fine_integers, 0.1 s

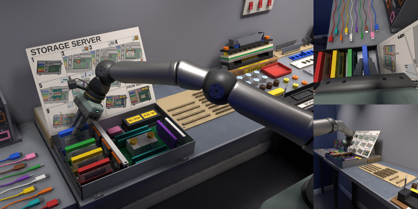R 654 520 89, 0 57 -82, 100 0 -1, 15. Camera -227 790 825, 68 -46 -57, -53 -85 4
65405,52008,8949,-18784,-18687,-5791,1452

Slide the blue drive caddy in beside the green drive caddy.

65405,52009,8248,-18776,-18686,-5791,0
